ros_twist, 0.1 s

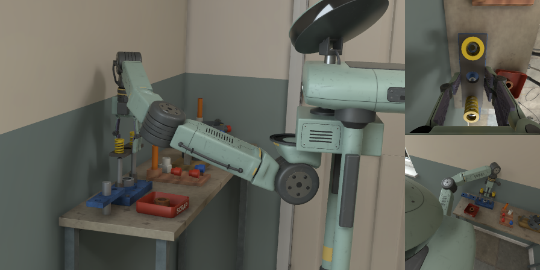R 719 -247 158, 0 0 -100, -99 14 0, 47. Base. Camera 269 1690 600, 11 -97 -20, -99 -12 4

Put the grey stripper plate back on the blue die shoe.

twist: {linear: {x: 0.002, y: -0.001, z: -0.038}, angular: {x: 0.00, y: 0.00, z: 0.00}}
gripper: {position: 0.038}
cmd_vel: {linear: {x: 0.000, y: 0.000}, angular: {z: 0.00}}
